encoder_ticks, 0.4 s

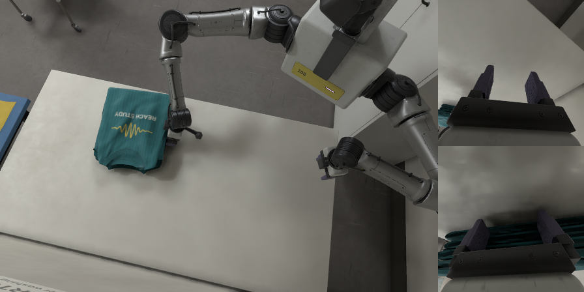R joints 92 54 -121 100 69 -67 114, 523 -375 22, 13 -24 -96, 87 50 -1, 92. L joints 99 56 -97 141 94 -87 40, 332 204 200, 0 0 -100, 71 70 0, 60. Torso joints 278. Base. Camera 787 30 1138, -29 -18 -94, -60 80 3
3096,2658,671,3185,2838,1287,3348,92,3177,2680,948,3656,3117,1063,2503,60,278,0,0,2048

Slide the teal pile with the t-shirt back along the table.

3092,2668,677,3142,2850,1301,3296,92,3177,2679,948,3656,3117,1063,2503,60,278,0,0,2048
